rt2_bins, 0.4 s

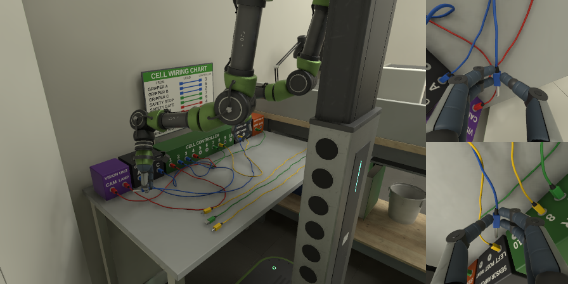R 437 -192 878, 8 3 -100, 71 70 8, 8, tips 0 -14 145, 12 11 147, -12 11 147. L 392 393 875, 9 -3 -100, -76 65 -8, 7, tips 0 13 144, 12 -11 146, -12 -11 146. Base. Camera -385 839 1397, 65 -66 -38, -72 -70 -2

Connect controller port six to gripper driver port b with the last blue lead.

0 133 171 128 129 126 182 255 128 128 128 128 128 128 128 128 128 153 108 130 128 127 73 255 128 128 129 128 128 128 128 127 128 128 128 128
